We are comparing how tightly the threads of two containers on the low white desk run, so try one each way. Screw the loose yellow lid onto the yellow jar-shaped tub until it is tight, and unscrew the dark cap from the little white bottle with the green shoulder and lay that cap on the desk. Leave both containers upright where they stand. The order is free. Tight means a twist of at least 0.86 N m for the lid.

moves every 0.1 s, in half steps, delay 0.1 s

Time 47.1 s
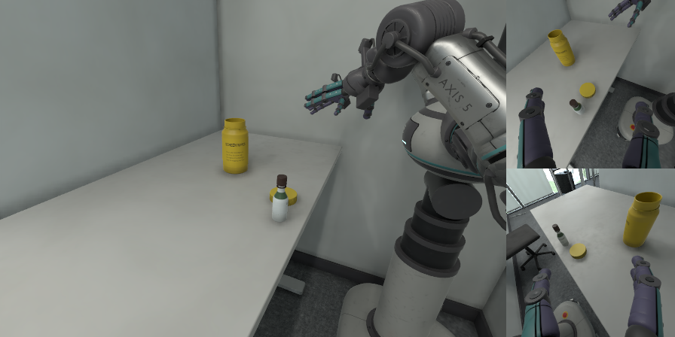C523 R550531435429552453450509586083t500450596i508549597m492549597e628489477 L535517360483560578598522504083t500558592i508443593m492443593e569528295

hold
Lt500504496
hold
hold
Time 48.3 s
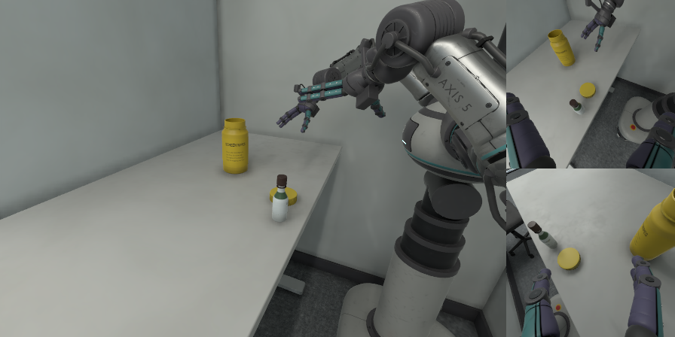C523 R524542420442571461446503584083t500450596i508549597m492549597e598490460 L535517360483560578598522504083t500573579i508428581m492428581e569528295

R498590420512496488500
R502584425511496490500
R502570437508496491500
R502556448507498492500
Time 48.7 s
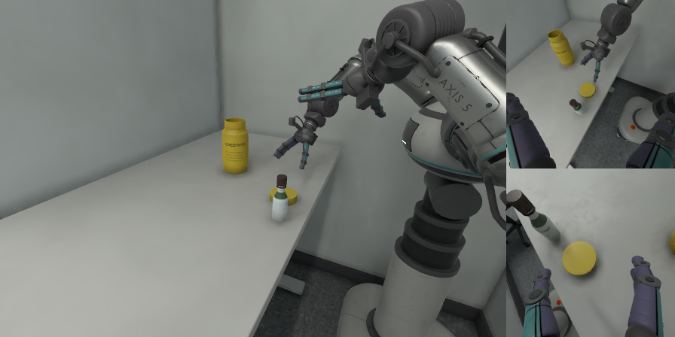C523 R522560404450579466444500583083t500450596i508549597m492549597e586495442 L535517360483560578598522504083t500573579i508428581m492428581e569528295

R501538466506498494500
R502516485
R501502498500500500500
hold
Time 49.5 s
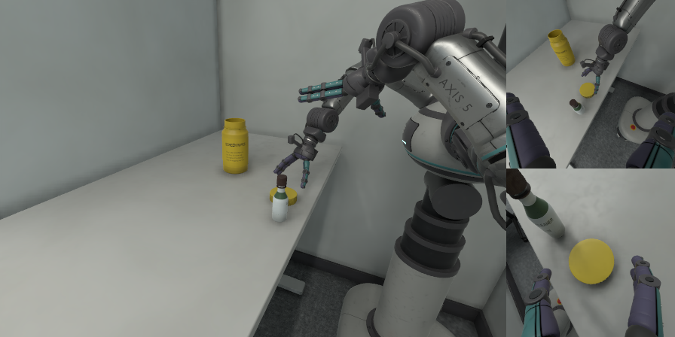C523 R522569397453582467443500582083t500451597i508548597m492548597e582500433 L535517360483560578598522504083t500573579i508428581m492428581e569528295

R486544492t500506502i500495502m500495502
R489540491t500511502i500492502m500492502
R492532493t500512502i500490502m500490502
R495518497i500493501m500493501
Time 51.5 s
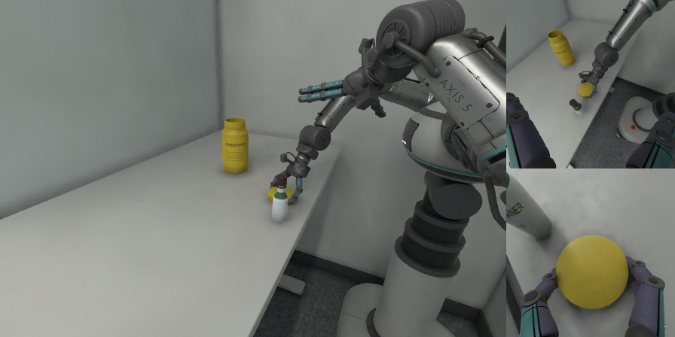C523 R518579395453582467443500582064t500464597i508538597m492539597e578511430 L535517360483560578598522504083t500573579i508428581m492428581e569528295

R500500500500502500500m500466495
R501480505e505486512 L494488515504502500500t500497503i500502502m500502502
R505444512500502500500 L484468539514504499500t500493506i500506505m500506505
R512418535500508500500 L473450565522506499500t500492507i500506505m500506505
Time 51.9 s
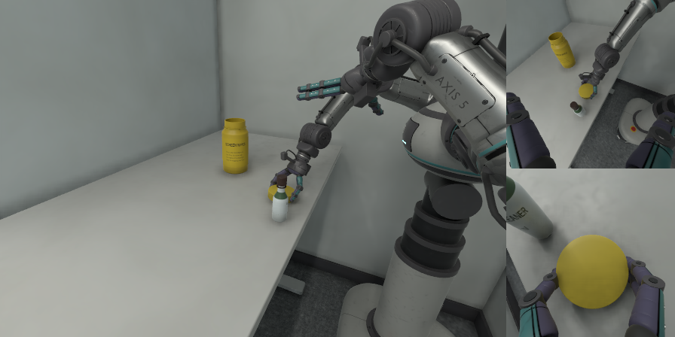C523 R519576396452582468444500583063t500464596i508538597m492539597e578510431 L534515362484558580598521504083t500572580i508430583m492430583e568527295

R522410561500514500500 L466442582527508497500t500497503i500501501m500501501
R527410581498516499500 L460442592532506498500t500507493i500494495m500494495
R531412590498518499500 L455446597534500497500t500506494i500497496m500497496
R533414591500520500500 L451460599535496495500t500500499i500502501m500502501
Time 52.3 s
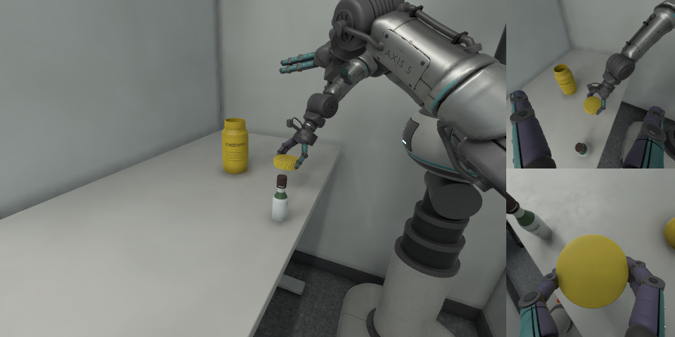C523 R523558410450582472452500588063t500464596i508538597m492538597e586495439 L526503380489541590598519504083t500567585i508432585m492432585e560516302

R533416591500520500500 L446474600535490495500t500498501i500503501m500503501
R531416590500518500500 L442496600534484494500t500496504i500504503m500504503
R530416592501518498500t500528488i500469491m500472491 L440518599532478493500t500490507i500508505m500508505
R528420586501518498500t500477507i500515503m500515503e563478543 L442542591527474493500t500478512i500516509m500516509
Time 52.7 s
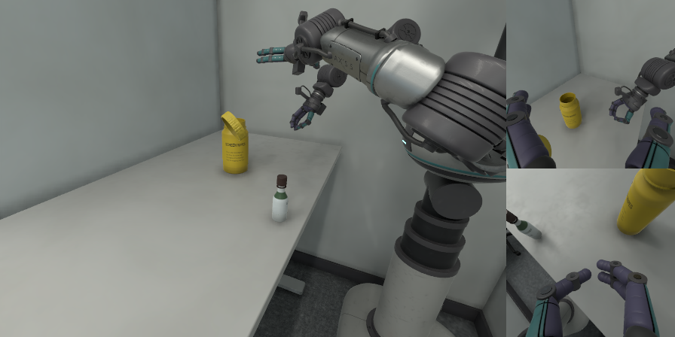C523 R530540429446582480465500594000t500498588i508508593m492509593e600483450 L515499402482518597598512516083t500565586i508436587m492436587e551509314

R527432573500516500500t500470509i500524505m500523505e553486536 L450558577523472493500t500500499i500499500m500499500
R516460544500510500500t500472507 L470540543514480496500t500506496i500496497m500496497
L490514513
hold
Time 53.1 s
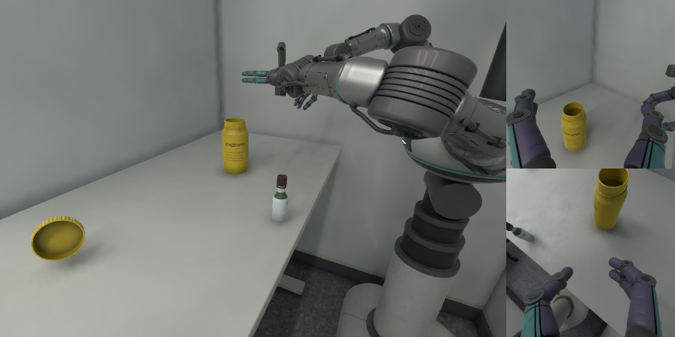C523 R534528442445582485474500597043t500473596i508527597m492527597e611479457 L506508415468507594595505532083t500561589i508439590m492439590e545507325

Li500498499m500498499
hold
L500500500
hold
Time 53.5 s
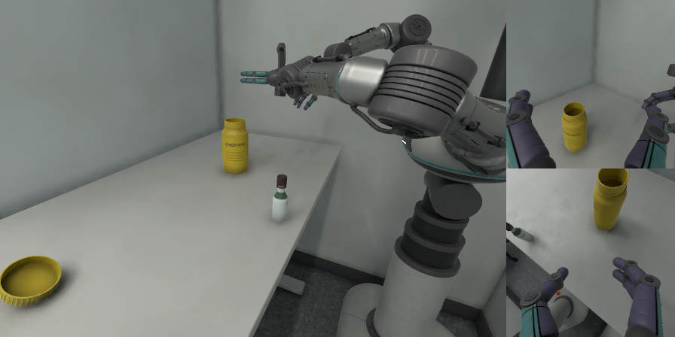C523 R534528441445582485474500597048t500470596i508529597m492529597e611479457 L506508415467507594594505532083t500563587i508437588m492437588e545506325

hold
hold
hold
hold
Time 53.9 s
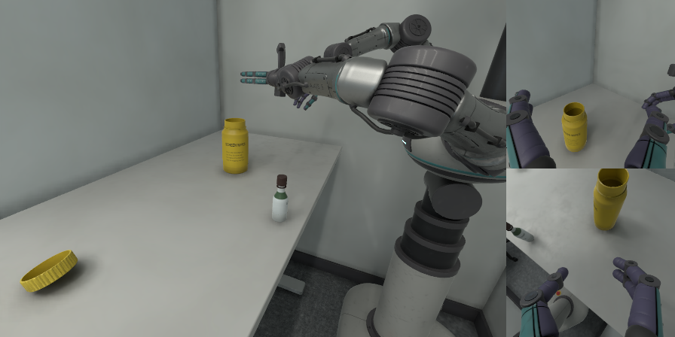C523 R534528441445582485474500597048t500470596i508529597m492529597e611479457 L506508415467507594594505532083t500563587i508437588m492437588e545506325

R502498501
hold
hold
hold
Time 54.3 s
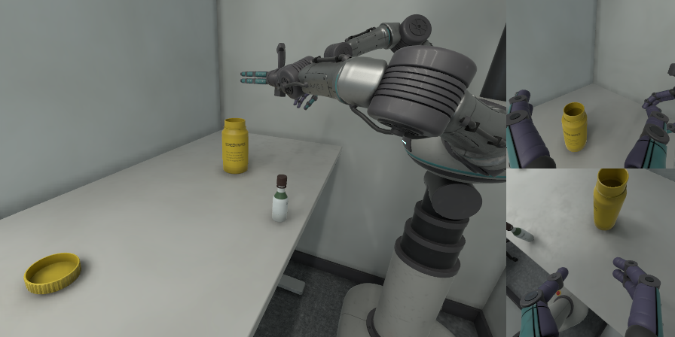C523 R534528442445582485474500597048t500470596i508529597m492529597e611479457 L506508415467507594594505532083t500563587i508437588m492437588e545506325

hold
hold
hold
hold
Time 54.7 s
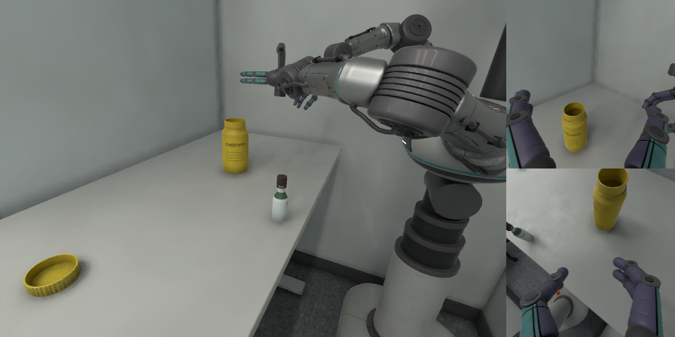C523 R534528442445582485474500597048t500470596i508529597m492529597e611479457 L506508415467507594594505532083t500563587i508437588m492437588e545506325

hold
hold
L493510492487496490500
L485522482473490482500
L478530474465486477500
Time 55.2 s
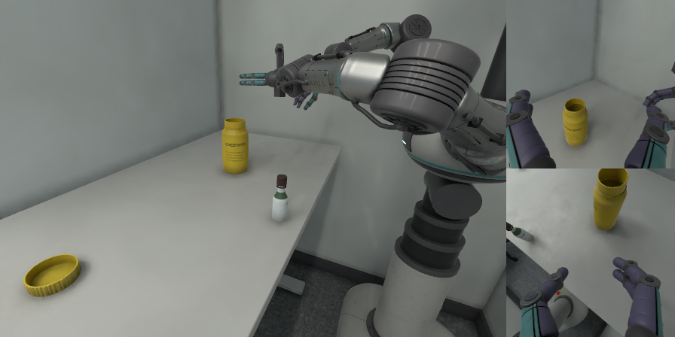C523 R534528442445582485474500597048t500470596i508529597m492529597e611479457 L505510414466514593594503534083t500563587i508437588m492437588e546505325

L476536470461482472500
L473538468459478471500
R500500500 L473536468460476474500
L476534470462476478500
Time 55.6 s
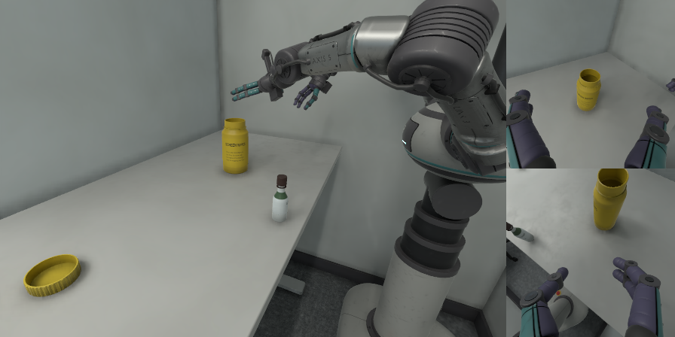C523 R534528442445582485474500597048t500470596i508529597m492529597e611479457 L499518407460546579588497547083t500563587i508437588m492437588e550494329

L478530474464476482500
L482526480471478486500
L486520485478482490500
L492510490487490495500
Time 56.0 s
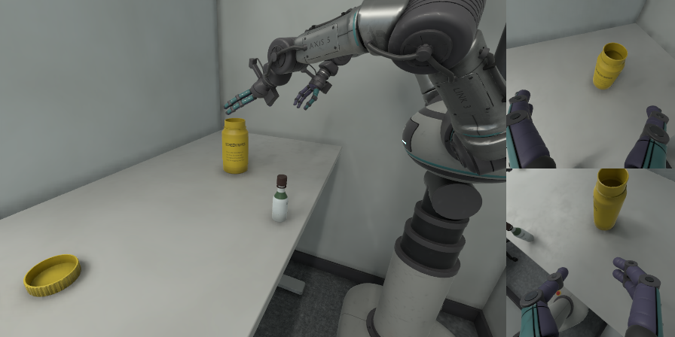C523 R534528442445582485474500597048t500470596i508529597m492529597e611479457 L495525402456568558579499562083t500563587i508437588m492437588e552488337

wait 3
Li500501501m500501501
Lt500496503i500504503m500504503
Lt500492506i500509506m500509506
Lt500488507i500512507m500512507
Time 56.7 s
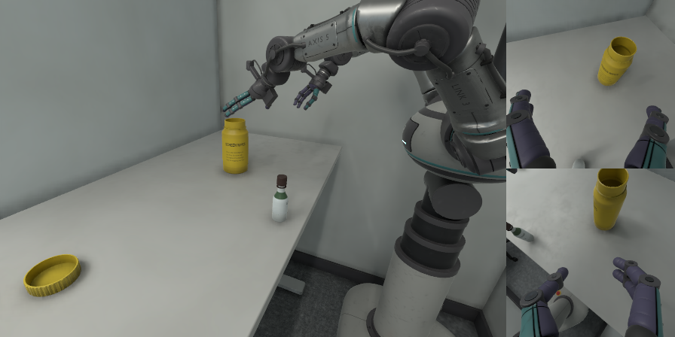C523 R534528442445582485474500597048t500470596i508529597m492529597e611479457 L494526401455571554577500564083t500563588i508438589m492438589e553487339

Lt500490506i500511506m500511506
hold
Lt500497502
hold
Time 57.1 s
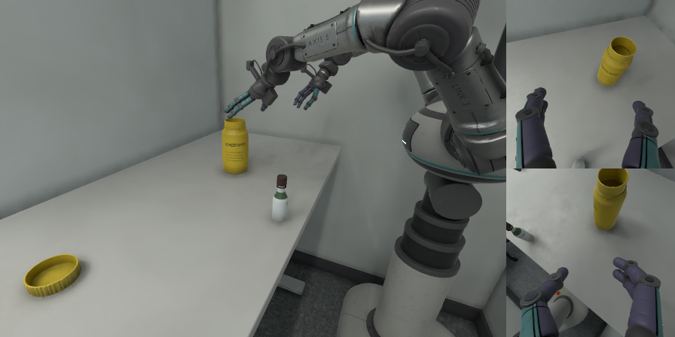C523 R534528442445582485474500597048t500470596i508529597m492529597e611479457 L494526401455571554577500564083t500551595i508449596m492449596e553487339

hold
L516514477497500498500t500496500i500505500m500505500
L534530453492500493500t500493500i500508500m500508500e516496456
L547540435490500489500t500490500i500510500m500510500
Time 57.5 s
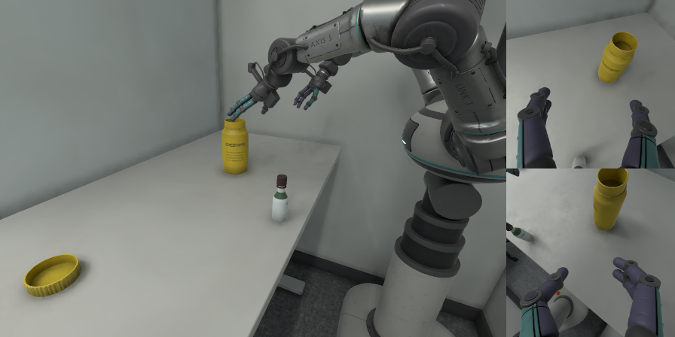C523 R534528442445582485474500597048t500470596i508529597m492529597e611479457 L496528398456572553577500564083t500548596i508454597m492454597e554487338

L553544425486500487500t500489500i500510500m500510500
L558546420485500489500t500490500i500511500m500511500
L557546422485502489500t500492500i500505500m500505500
L551544428487502490500t500494500i500505500m500505500
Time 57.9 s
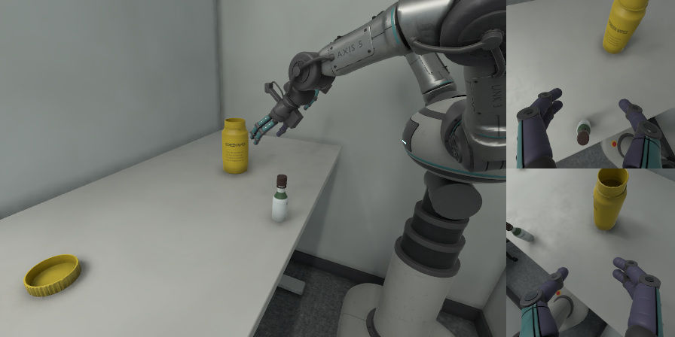C523 R534528442445582485474500597048t500470596i508529597m492529597e611479457 L507537382462580546577500564058t500536596i508466597m492466597e560485326

L547540439488502488500t500497500i500501500m500501500e524518447
L539532453492502490500t500496501i500509500m500509500e499572418
L525522461494500494500t500504500i500501500m500501500e488600414
L513512470496496500500t500501500i500502500m500502500e495574446
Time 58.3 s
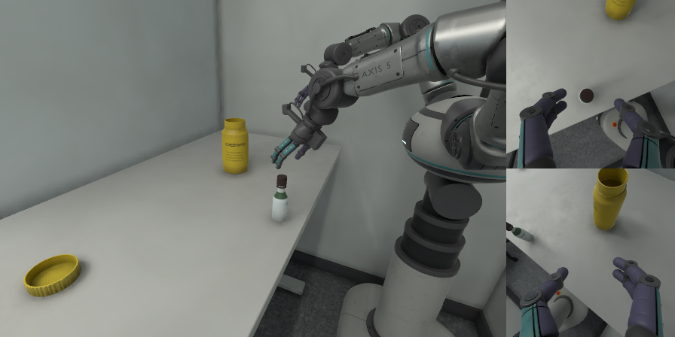C523 R534528442445582485474500597048t500470596i508529597m492529597e611479457 L517545370469586541578499562049t500531597i508471597m492471597e564492313

Lt500499499i500501500m500501500e499530481
L502500497498500499500t500485498i500511499m500511499
L500500500t500499500i500499500m500499500
L500500500t500501500i500497500m500497500
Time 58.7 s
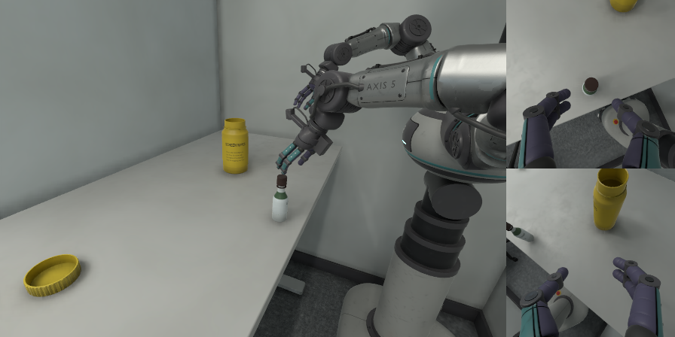C523 R534528442445582485474500597048t500470596i508529597m492529597e611479457 L518546367468587539577500563039t500526596i508476596m492476596e563502305

L497508505t500501500i500501500m500501500
L491524511t500496500e482510508
L488534516t500483497i500513498m500513498e477512512
L488538516t500499500i500501500m500501500e478502517
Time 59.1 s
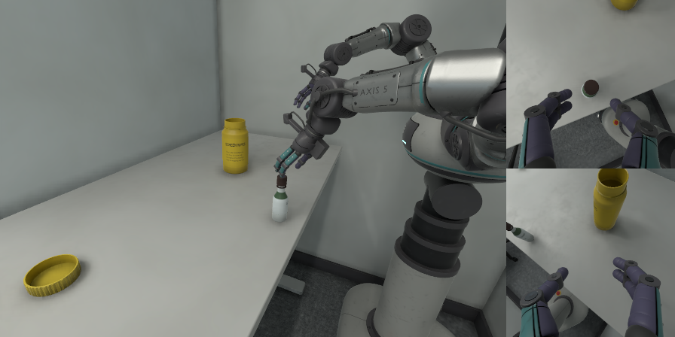C523 R534528442445582485474500597048t500470596i508529597m492529597e611479457 L517550369469587539577500563039t500526596i508476597m492476597e561502306

L489534515t500501500i500499500m500499500e480498518
L491526511
L495516509
L498508503
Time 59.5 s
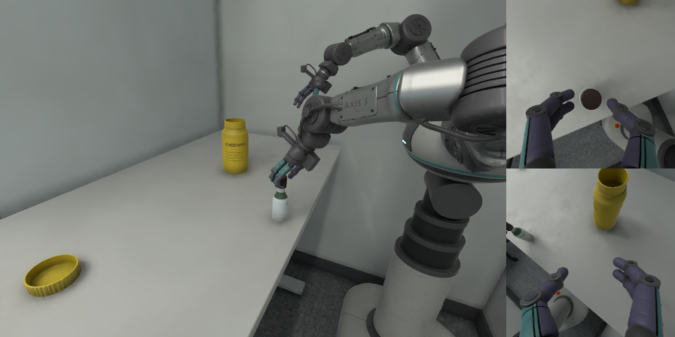C523 R534528442445582485474500597048t500470596i508529597m492529597e611479457 L514556371469587539577500563035t500524596i508477596m492477596e557503310

hold
hold
hold
L500498500500498500500t500497500i500503500m500503500
L500496500t500495500i500505500m500505500
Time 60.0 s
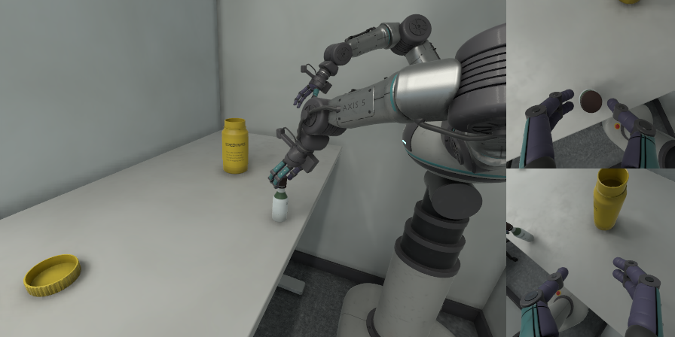C523 R534528442445582485474500597048t500470596i508529597m492529597e611479457 L514557372468587539578500563036t500524596i508477596m492477596e557502311

hold
Lt500495500i500504500m500504500
Lt500495500i500504500m500504500
Lt500495500i500504500m500504500
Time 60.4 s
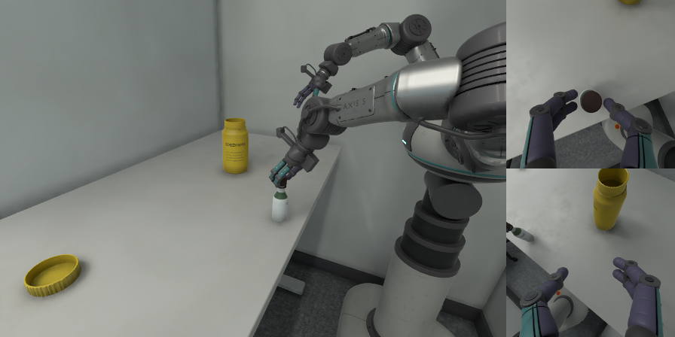C523 R534528442445582485474500597048t500470596i508529597m492529597e611479457 L514557372468587539577500564026t500519596i508481596m492481596e557502311

Lt500495500i500504500m500504500
Lt500495500i500504500m500504500
Lt500497500i500504500m500504500
Lt500501500i500499500m500504500
Lt500488495i500508497m500508497
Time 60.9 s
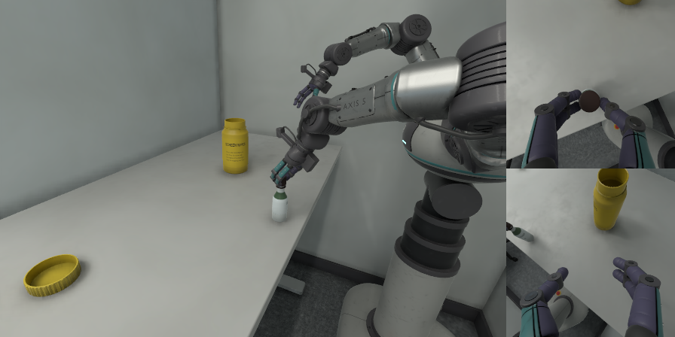C523 R534528442445582485474500597048t500470596i508529597m492529597e611479457 L514557372468587539577500564017t500514596i508485597m492486597e557502311

Lt500476487i500517493m500516493
Lt500473483i500520491m500518491
Lt500479488i500518493m500515494
Li500519492m500516493
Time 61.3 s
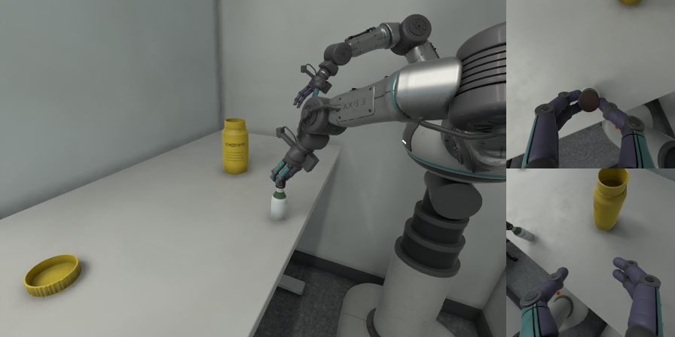C523 R534528442445582485474500597048t500470596i508529597m492529597e611479457 L514557372468587539577500564013t500511595i508485596m492488596e557502311

Lm500517492
L501494498t500479488i500521491m500518492
L496468495499498502500
L484442491500494504500t500478487i500522490m500519491
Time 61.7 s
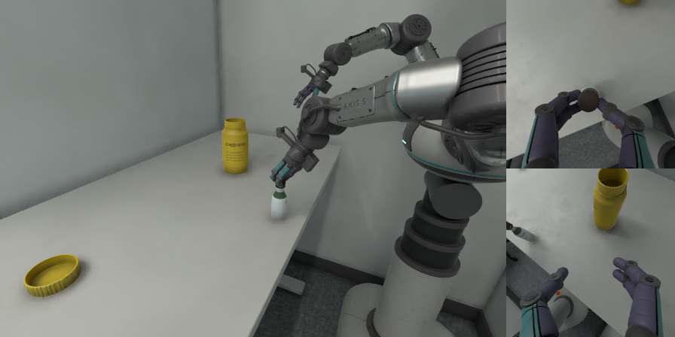C523 R534528442445582485474500597048t500470596i508529597m492529597e611479457 L514556372468587539577500564013t500511595i508485597m492487596e557502311

L458438473499482513500
L429450454500470523500t500477486
L412466444502464529500i500523489m500520490e504500498
L407474441503462530500t500476485e495506501
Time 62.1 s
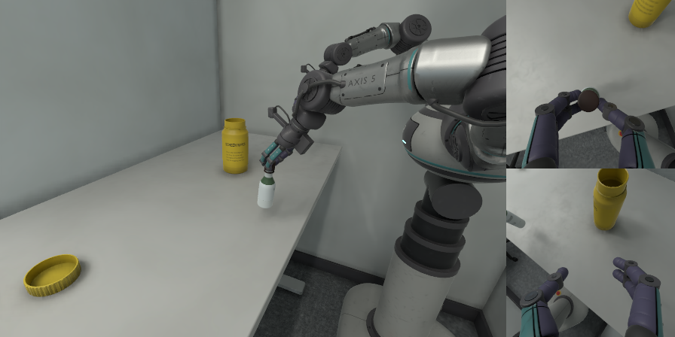C523 R534528442445582485474500597048t500470596i508529597m492529597e611479457 L505545366456583534568507573013t500511595i508485596m492487596e560499310

L405478440507464532500m500521489
L405480440508466535500t500475484i500524488
L405480440511466537500t500474483i500525487m500522488
L407478441513468538500t500474482m500523488
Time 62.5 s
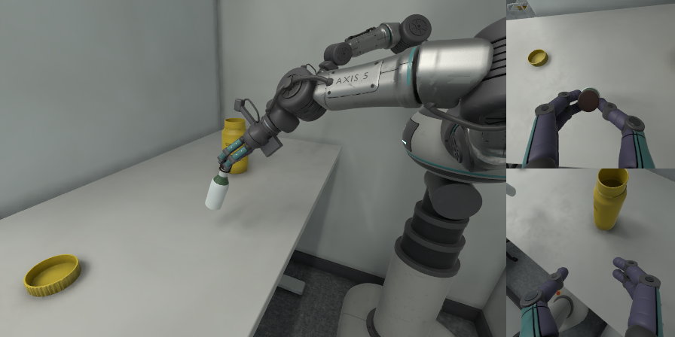C523 R534528442445582485474500597048t500470596i508529597m492529597e611479457 L485540353431569522544516588013t500511595i508485596m492487596e558500311

L407478441516470537500
L405478440516472537500
L406480443516476540500
L409480445518480541500e459560522
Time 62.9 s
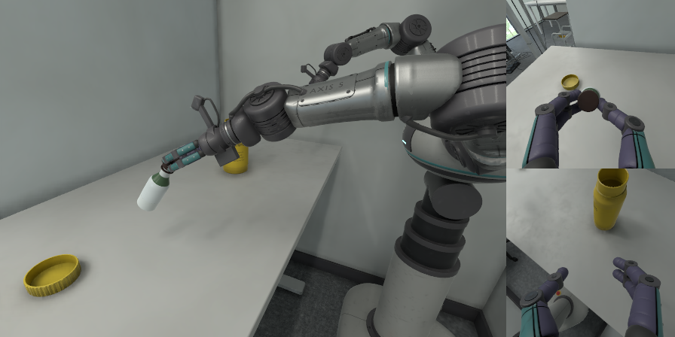C523 R534528442445582485474500597048t500470596i508529597m492529597e611479457 L464535341412545510519514597013t500511595i508485596m492487596e552504315

L419480448518482536500e458566529
L430484452515486530500e461562540
L446490462512490523500
L460494470511492518500
